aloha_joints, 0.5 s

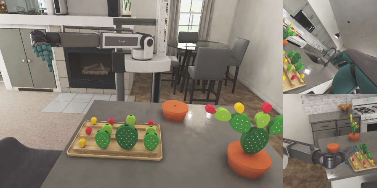R joints 61 95 208 77 -87 -84, 571 -494 268, 58 27 -77, 69 33 64, 93, tips 15 -10 122, 21 103 119, 4 105 123, -13 105 119, -28 102 98. Torso joints 705. Base. Camera 1416 -187 507, -89 12 -43, 13 99 2
[1.060, 1.659, 0.208, 1.338, -1.522, -1.469, 1.00, 0.015, -0.010, 0.122, 0.021, 0.103, 0.119, 0.004, 0.105, 0.123, -0.013, 0.105, 0.119, -0.028, 0.102, 0.098, 0.705, 0.000, 0.000, 0.000]

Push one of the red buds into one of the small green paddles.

[1.060, 1.657, 0.208, 1.338, -1.521, -1.470, 1.00, 0.015, -0.010, 0.122, 0.021, 0.103, 0.119, 0.004, 0.105, 0.123, -0.013, 0.105, 0.119, -0.028, 0.101, 0.098, 0.664, 0.000, 0.000, 0.000]
